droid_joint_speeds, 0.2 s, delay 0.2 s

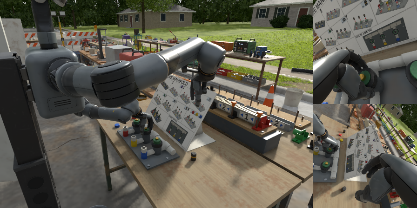R joints 26 97 -16 106 123 -67 -39, 520 -361 369, 0 0 -100, 54 84 0, 46, tips 17 16 124, 26 78 125, 6 78 125, -13 40 67. L joints 15 2 -60 95 -24 -99 84, 451 -51 92, 1 0 -100, -91 -42 -1, 51, tips 16 -13 124, 27 -80 125, 6 -81 125, -14 -43 56. Torso joints 769. Base. Camera -14 -903 665, 49 78 -39, 85 -53 0

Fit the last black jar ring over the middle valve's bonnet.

[0.00, 0.01, 0.00, 0.00, 0.01, 0.00, 0.00, 0.53, 0.000, 0.000, 0.000, 0.000, 0.000, 0.000, 0.000, 0.000, 0.000, 0.000, 0.000, 0.000, 0.00, 0.00, 0.00, 0.01, 0.00, 0.00, 0.00, 0.63, 0.000, 0.000, 0.000, 0.000, 0.000, 0.000, 0.000, 0.000, 0.000, 0.000, 0.000, 0.000, 0.000, 0.000, 0.000, 0.00]
